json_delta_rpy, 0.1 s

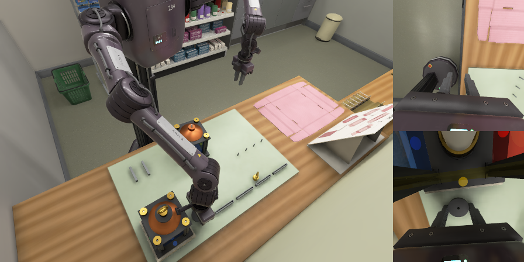R 604 -330 25, 0 0 -100, -94 33 1, 49. L 356 296 161, 0 0 -100, 94 -34 0, 29. Base. Camera 712 -542 818, -36 51 -78, 77 64 6

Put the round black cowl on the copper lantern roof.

{"right": {"grip": 0.40}}
